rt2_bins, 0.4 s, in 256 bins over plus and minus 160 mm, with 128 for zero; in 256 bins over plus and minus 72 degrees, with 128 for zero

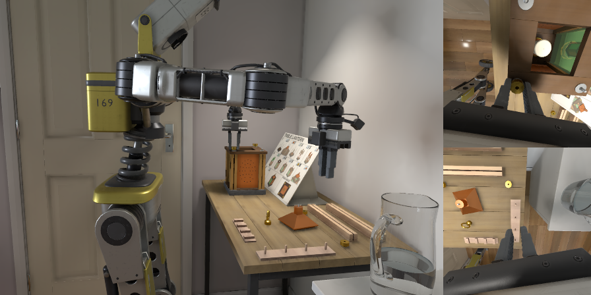R 535 -137 1015, 0 0 -100, 38 -92 0, 16. L 327 428 1002, 0 0 -100, 100 -4 0, 24. Base. Camera 219 -959 1199, 4 99 -14, 100 -4 2

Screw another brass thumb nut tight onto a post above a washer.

0 128 128 128 128 128 128 219 128 128 128 128 128 44 227 128 128 128
